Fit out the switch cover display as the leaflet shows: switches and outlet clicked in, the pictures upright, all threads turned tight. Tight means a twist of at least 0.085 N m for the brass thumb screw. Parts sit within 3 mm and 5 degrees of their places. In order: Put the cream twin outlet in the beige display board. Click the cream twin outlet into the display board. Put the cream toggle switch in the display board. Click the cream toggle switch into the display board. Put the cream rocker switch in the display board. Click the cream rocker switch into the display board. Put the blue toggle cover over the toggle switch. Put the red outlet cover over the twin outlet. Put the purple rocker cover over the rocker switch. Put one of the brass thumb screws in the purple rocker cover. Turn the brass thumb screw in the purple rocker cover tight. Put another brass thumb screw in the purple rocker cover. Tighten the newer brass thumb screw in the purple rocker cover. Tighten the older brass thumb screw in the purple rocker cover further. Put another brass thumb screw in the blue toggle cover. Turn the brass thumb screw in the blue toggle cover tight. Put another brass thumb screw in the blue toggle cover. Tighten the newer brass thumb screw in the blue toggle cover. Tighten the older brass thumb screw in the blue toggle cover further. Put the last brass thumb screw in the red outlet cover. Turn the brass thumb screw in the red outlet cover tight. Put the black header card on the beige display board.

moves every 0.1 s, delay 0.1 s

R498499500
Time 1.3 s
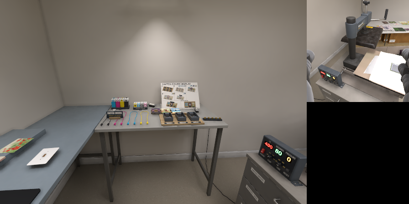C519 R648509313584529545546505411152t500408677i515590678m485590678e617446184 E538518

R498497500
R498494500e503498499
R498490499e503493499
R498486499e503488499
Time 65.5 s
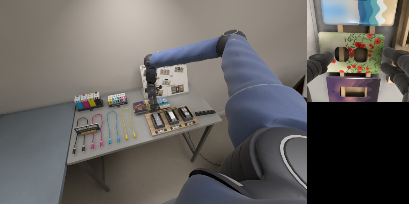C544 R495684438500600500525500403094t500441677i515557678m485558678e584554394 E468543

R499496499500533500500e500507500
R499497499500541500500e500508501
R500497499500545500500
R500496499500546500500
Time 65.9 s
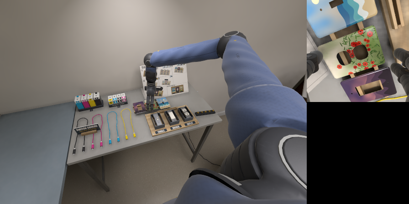C544 R495683438500600500478500402129t500424677i515575678m485575678e585556394 E468543

R500497498500546500500e500508500
R499496499500546500500
R499496499500546500500
R500497499500546500500
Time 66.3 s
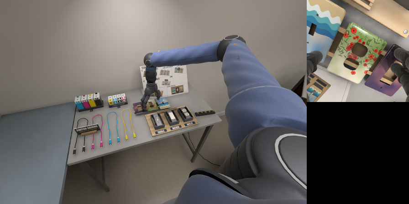C544 R495683438501600500421501439129t500424677i515575678m485575678e586560394 E468543

R500496499500546500500e503508498
R500496499499546500500e501507499
R500496499499546500500e501507499
R500496498500545500500e500508500
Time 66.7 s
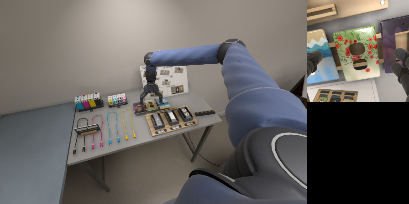C544 R495681438500600500400500504129t500424677i515575678m485575678e587562394 E468543

R499495499500545500500e501507499
R499497499500546500500e499505500
R499497499500545500500e497491501
R499496498500542500500e493483504
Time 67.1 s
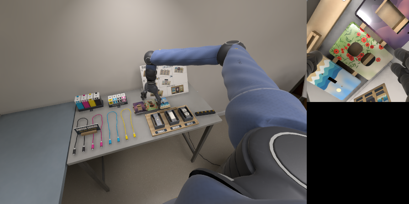C544 R495680438500600500426500567129t500424677i515575678m485575678e588564393 E468543

R500496499500534500500e496489502
R501498499500524500500
R500497499500513500500
hold
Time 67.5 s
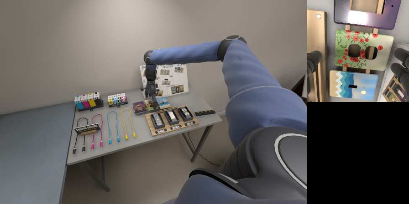C544 R495679438500600500465500594129t500424677i515575678m485575678e587559394 E468543

hold
hold
R499506501
R499513503500499500500
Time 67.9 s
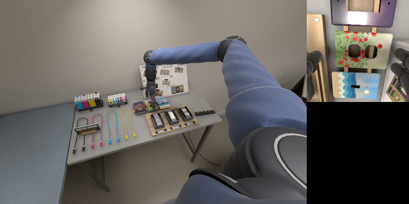C544 R494679438500600500472500596129t500424677i515575678m485575678e587560394 E468543

R499515503
R499512501
R500508498500500500500
R500503495
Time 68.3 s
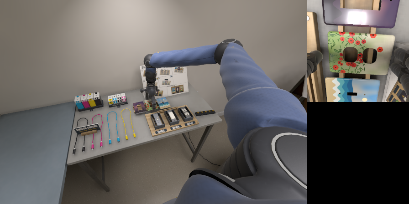C544 R494686440501600499471501596129t500424677i515575678m485575678e585563394 E468543

R500500493
R501499493
hold
hold
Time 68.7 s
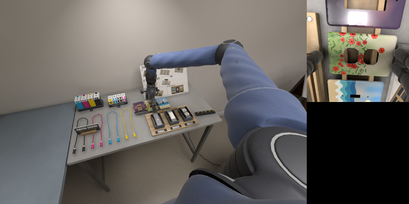C544 R495687438501600499471501596129t500424677i515575678m485576678e585564394 E468543

R500499498
hold
hold
R499499500
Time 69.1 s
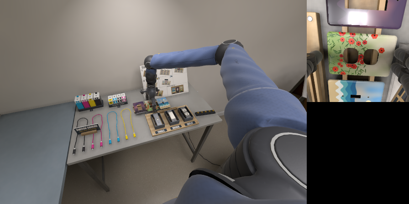C544 R495687438501600499471501596129t500424677i515576678m485576678e586564394 E468543

R498500502
R498501502
R499502501
hold
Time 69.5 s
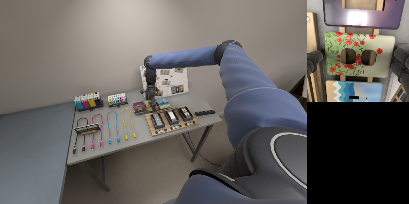C544 R494688439501600499471501596129t500424677i515576678m485576678e585564394 E468543

hold
Rt500506500i500496500m500496500
Rt500507500i500495500
Ri500495500m500495500
R499499499t500498500i500499500m500500499
Rt500500501i500498501m500498501
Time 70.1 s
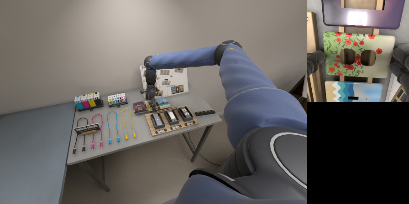C544 R494688439501600499471501596122t500428676i515573678m485573678e584564394 E468543

Rt500504501i500496501m500497501
Rm500496501
hold
Rm500496500
Ri500496500
Rt500505501
R500498498
R500495498
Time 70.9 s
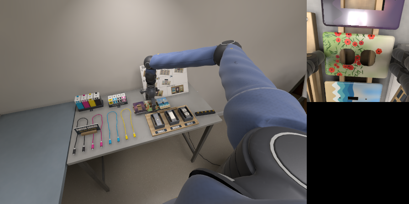C544 R494688439501600499471501596122t500427677i515572678m485572678e584564394 E468543

R500492499
R500491499t500505500i500495501m500496501
R500491498t500504500i500495501m500496501
Rt500504500m500496501
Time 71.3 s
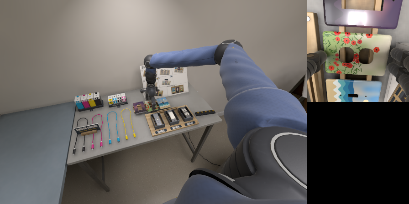C544 R494686439501600499471501596114t500432678i515568678m485569678e585564394 E468543

R499496499t500504500i500496500m500496500
Rt500497499i500501499m500501499
Ri500503499
hold
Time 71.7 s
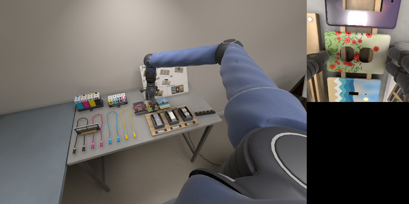C544 R494685439501600499471501596106t500436677i515564679m485565679e585563394 E468543

Ri500502500
hold
R501497499500498500500t500508500i500494500m500494500
R505495500500492501500t500513500i500488500m500488500
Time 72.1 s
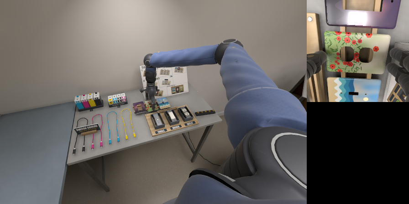C544 R494685439501600499471501596113t500432677i515568678m485567678e585563394 E468543

R509493501500485501500i500488500m500488500
R514492502500478502500t500503500i500497500m500496500
R517493503500473502500t500492500i500499500m500499500
R520495503501468502500t500496500i500498500m500498500e515492495
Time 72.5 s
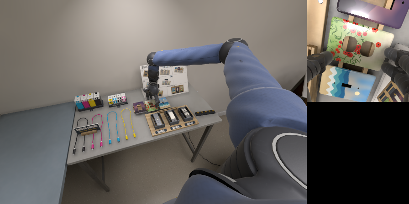C544 R499682440499600499447500585092t500442677i515557678m485557678e589562393 E468543

R521496504501465503500t500501500
R521496505501464503500t500507500i500497500
R523497504502463503500t500515500i500490500m500490500
R522496505502463504500t500501500i500499500m500499500
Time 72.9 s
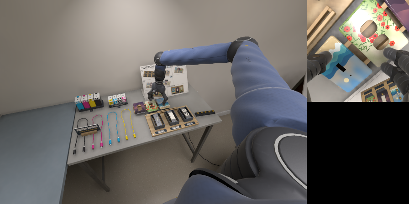C544 R508683443495600498412497547090t500442677i515555678m485555678e597559390 E468543

R522497504502463503500t500499500m500501500e515495494
R521497504503464503500t500496500e514493494
R520496504503467503500
R516496503502473502500
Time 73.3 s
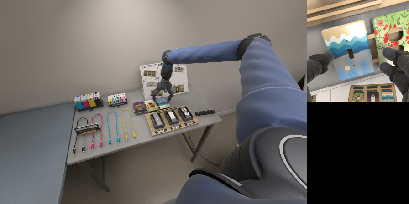C544 R516681445492600497400492500087t500444677i515554678m485554678e605555386 E468543

R511498501502482502500
R505498500501491501500
R501498499
hold
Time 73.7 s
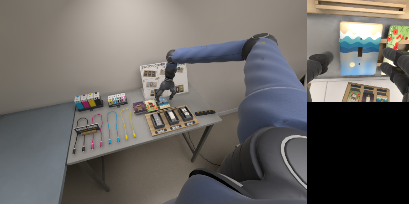C544 R521680446489599497405489470088t500444677i515554678m485554678e609555384 E468543

hold
R500508498
R500517498
R500517498
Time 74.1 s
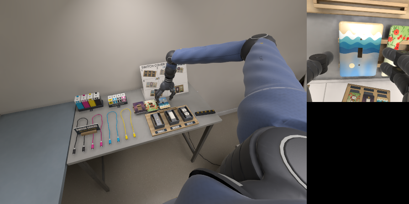C544 R521683446490599497405489471088t500444677i515554678m485554678e608555385 E468543

R500511499
R500505499
hold
hold
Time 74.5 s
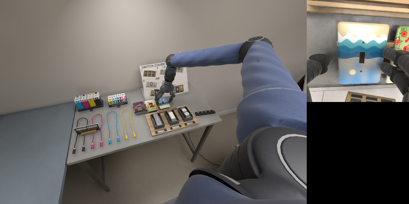C544 R521688446489599497405489471088t500444677i515554678m485554678e607558385 E468543

hold
Rt500508500i500492499m500492499
Rt500501500i500499500m500499500
Rt500505500i500496500m500496500
Rt500508499i500494500m500494500
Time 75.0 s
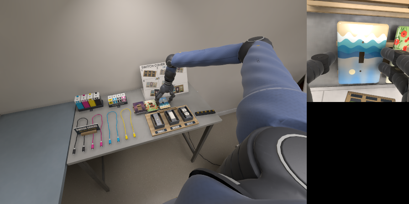C544 R521688446489599497405489471081t500448677i515551678m485551678e607558385 E468543

Rt500509499i500492500m500492500
Rt500508499i500492500m500492500
Rt500508500i500491500m500492500
Rt500508499
Rm500492499
Ri500492499
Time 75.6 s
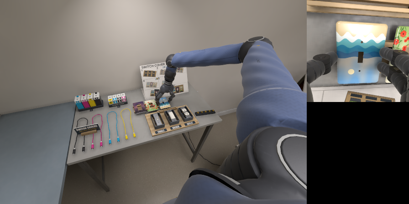C544 R521688446489599497405489471074t500452676i515548678m485548678e607558385 E468543

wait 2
R500496498
R500492498
R499490499
R499490499e497495502
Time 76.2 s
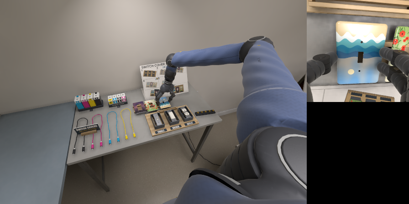C544 R521686446489599497405489471074t500451676i515548678m485548678e608557385 E468543

R499493498
hold
hold
hold
R502486499
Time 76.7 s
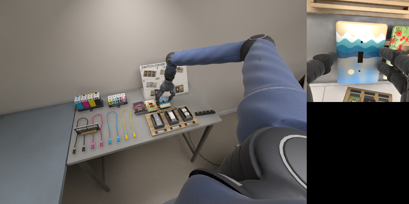C544 R521685446489599497405489471074t500451676i515548678m485548678e608556385 E468543

R502473499501500499500
R500467494503501499500
R497468486506501498500
R493472476510500497500
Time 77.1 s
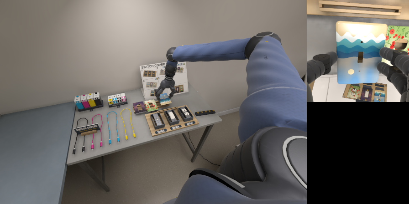C544 R522675445490600500405491471074t500451676i515548678m485548678e611553383 E468543

R488477467513500496500e513491492
R485482457513500497500
R483485450510500497500
R482491445
